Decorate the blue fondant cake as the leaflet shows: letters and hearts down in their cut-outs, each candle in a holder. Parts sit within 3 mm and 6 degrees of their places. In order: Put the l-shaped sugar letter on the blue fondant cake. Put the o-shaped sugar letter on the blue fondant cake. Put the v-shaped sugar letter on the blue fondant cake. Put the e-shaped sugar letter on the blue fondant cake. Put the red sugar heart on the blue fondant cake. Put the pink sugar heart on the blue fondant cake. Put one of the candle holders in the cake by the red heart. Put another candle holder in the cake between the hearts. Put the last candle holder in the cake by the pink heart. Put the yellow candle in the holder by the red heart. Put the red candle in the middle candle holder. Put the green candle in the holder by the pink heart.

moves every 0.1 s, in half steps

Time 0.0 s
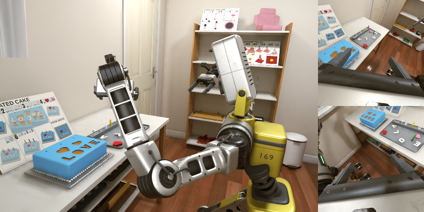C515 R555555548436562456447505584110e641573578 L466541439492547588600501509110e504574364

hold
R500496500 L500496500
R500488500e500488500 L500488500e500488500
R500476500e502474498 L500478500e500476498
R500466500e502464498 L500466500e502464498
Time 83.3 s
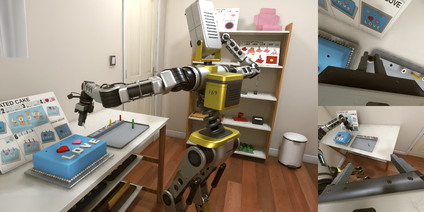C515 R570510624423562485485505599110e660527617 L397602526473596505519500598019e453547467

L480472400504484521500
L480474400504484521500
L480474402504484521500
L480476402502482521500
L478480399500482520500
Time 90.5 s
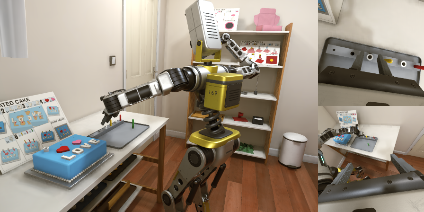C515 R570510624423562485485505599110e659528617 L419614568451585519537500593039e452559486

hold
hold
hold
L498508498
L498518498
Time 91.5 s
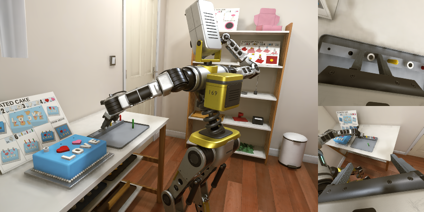C515 R570510624423562485485505599110e660528617 L419620568451585519537501593039e453561487

hold
hold
hold
L500500500500500500461
hold
hold
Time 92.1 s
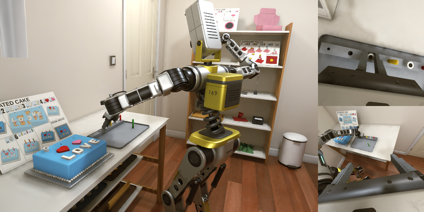C515 R570510624423562485485505599110e659528617 L419621568451585519537501593020e453561487

hold
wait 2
L500490500
L500478500
L500466500
L499460496
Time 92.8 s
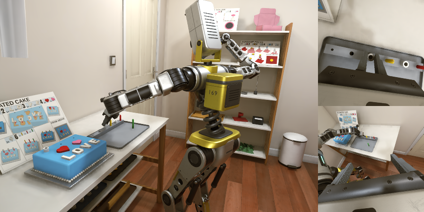C515 R570510624423562485485505599110e659528617 L419615568451585519537500593020e453560486

L491458476500498500500
L484458452500496498500
L476460428500494498500
L473464413500492500500
L471470404500492500500
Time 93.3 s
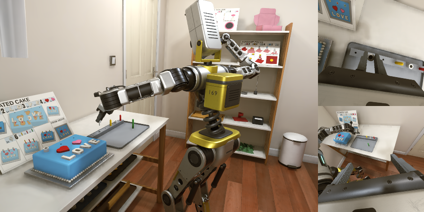C515 R570510624423562485485505599110e659528617 L414604550451585517532500595020e452552472

L469472404500494500500
L469474404500494500500
L470478402500492500500
L468480401498492500500
L468482401498494500500
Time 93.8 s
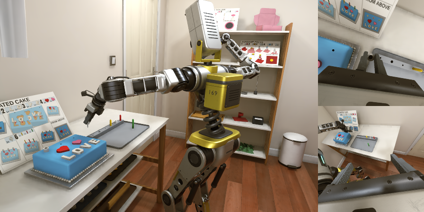C515 R570510624423562485485505599110e660528617 L405598523450585513526500597020e459537452

L468482399500494500500
L470484400500492500500
L470486400500492500500
L468490399500492500500
L468494399500494500500e535468471
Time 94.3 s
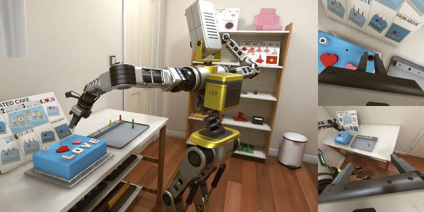C515 R570510624423562485485505599110e660528617 L397594495449585510519500598020e469523440

L470498402500494500500
L473502417500492500500
L479510434498492500500
L488516461498494500500
L496520481
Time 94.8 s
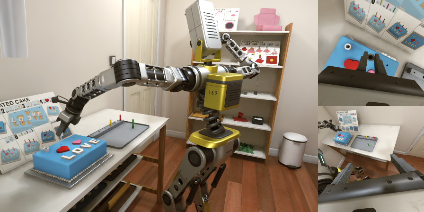C515 R570510624423562485485505599110e660528617 L391596477449586507513500599020e474519437

L499514494500498500500
L500508500
hold
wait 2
L500502500
L498506502
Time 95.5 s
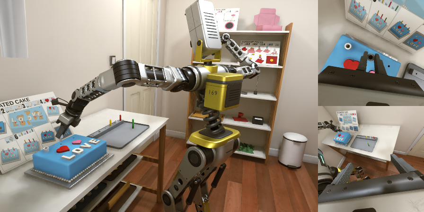C515 R570510624423562485485505599110e660528617 L391598477449586506513500599020e473519437

L497510504500502500500
L500510502
L500510500
L500512500
L500512500
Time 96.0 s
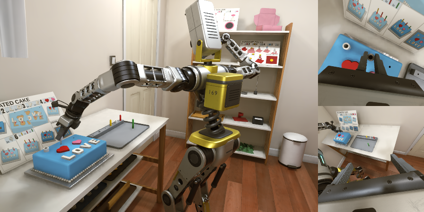C515 R570510624423562485485505599110e660528617 L391601477449586507513500599020e472520438

L500512500
L500510500
L500510500
L500510500
L500512500
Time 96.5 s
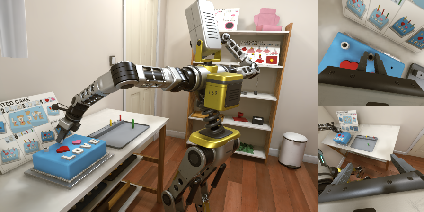C515 R570510624423562485485505599110e660528617 L391604477449586507513500599020e471521439

L500512500
L500510500
hold
L500502500
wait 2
L500502500500500500516
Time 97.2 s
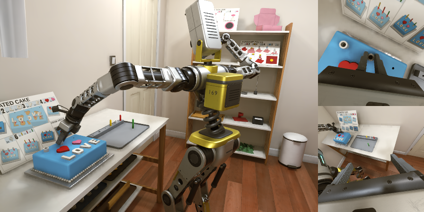C515 R570510624423562485485505599110e660528617 L391606477449585507513500599020e471522439

hold
hold
hold
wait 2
L500486500500500500503
L501472504
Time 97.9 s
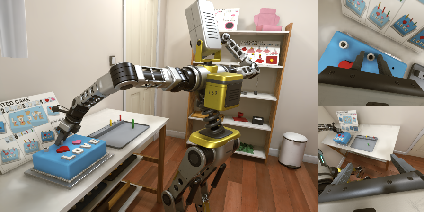C515 R570510624423562485485505599110e660528617 L391605477449586507513500599039e471522439

L508468522500502502500
L515470546500506502500
L522476570500508500500
L530484590500508500500
L533492597500510500500
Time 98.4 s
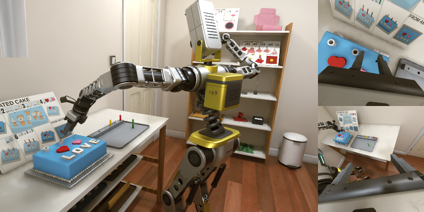C515 R570510624423562485485505599110e660528617 L396598492448585509519501598039e470522439

L533496597500510500500
L533498597500510500500
L532500599502510500500
L530502598502510500500
L533504597500510500500
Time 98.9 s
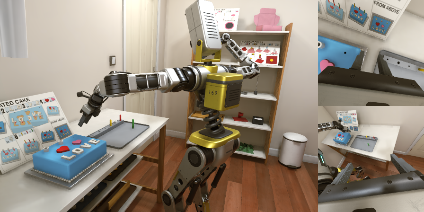C515 R570510624423562485485505599110e660528617 L405597519449585515528500596039e462533448

L533506597500510500500
L532506599500510500500
L533506597500510500500e469540569
L533508597500510500500e473536570
L531508596500510500500
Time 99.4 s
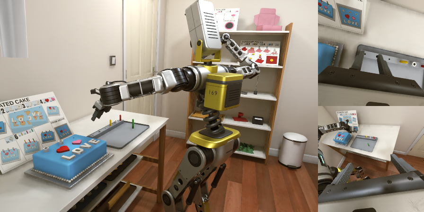C515 R570510624423562485485505599110e660528617 L413599546451585519537501593039e454545465

L533512597500510500500
L533512597502510500500
L533514595502510500500
L531516594500508500500
L531518594500510500500
